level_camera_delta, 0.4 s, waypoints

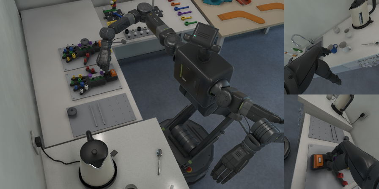R -166 1311 1216, -1 100 -4, -17 -4 -98, 8, tips 15 30 124, 15 61 125, 7 45 63, -10 43 56, -22 41 51. L 357 1051 481, 0 100 0, 83 0 55, 96, tips 15 12 123, 21 -106 124, 4 -106 125, -13 -107 122, -28 -104 102. Base. Camera 2250, 3 78 62, 100 -4 0

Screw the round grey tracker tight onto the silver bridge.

R500493500500501500502t500500500i500503500m500498507r501496506l501497505 L499500500 B500500500
